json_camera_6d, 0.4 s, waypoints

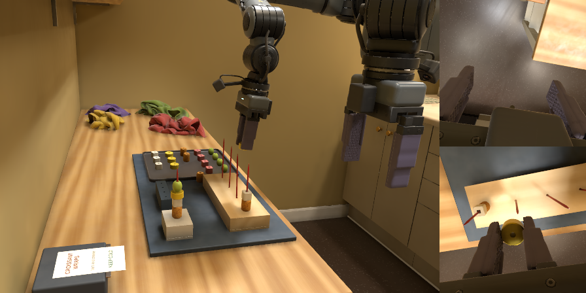R 62 -10 952, -16 95 26, -27 -30 92, 28. L 218 26 547, -4 95 30, -27 -30 92, 94. Base. Camera 471, 4 -95 -30
{"right": {"position": [0.062, -0.010, 0.952], "rotation": [-0.950, -0.079, -0.302, -0.267, -0.296, 0.917], "gripper": 0.028}, "left": {"position": [0.218, 0.026, 0.547], "rotation": [-0.962, 0.040, -0.270, -0.270, -0.298, 0.916], "gripper": 0.094}, "base": [0.000, 0.000, 0.000]}

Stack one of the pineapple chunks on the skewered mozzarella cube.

{"right": {"position": [0.069, 0.021, 0.890], "rotation": [-0.950, -0.079, -0.303, -0.268, -0.295, 0.917], "gripper": 0.026}, "left": {"position": [0.218, 0.026, 0.547], "rotation": [-0.962, 0.040, -0.270, -0.270, -0.298, 0.916], "gripper": 0.094}, "base": [0.000, 0.000, 0.000]}
